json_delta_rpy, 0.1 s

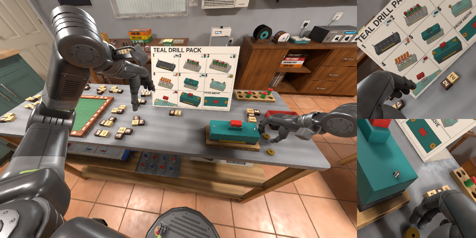R 523 -227 -14, 0 -1 -100, 76 64 0, 35, tips 15 22 124, 24 72 125, 6 72 125, -10 40 65, -22 39 59. L 420 255 167, -1 0 -100, -100 0 1, 96, tips 15 12 123, 21 -106 124, 4 -106 125, -13 -107 122, -28 -104 102. Base. Head 18 40. Camera 135 26 414, 64 24 -73, 31 -95 -4

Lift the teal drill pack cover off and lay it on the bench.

{"right": {"position": {"x": 0.6, "y": 0.9, "z": 3.0}, "little": {"little_x": 0.9, "little_y": 0.0, "little_z": 0.6}}}
